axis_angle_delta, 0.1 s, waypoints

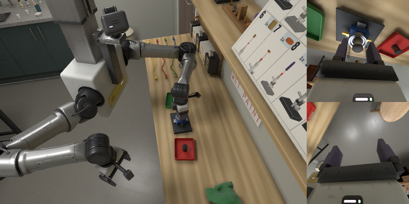R 288 -429 241, 13 9 -99, -19 -98 -11, 94. L 433 7 89, 0 0 -100, 50 -86 0, 51. Base. Camera 579 -699 978, -26 62 -74, 95 29 -9

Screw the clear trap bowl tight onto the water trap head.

right position: 0.0 0.0 0.0
left position: 0.0 0.0 0.0; rotation: 0.00 0.00 1.00 37.9
base: 0.0 0.0 0.0
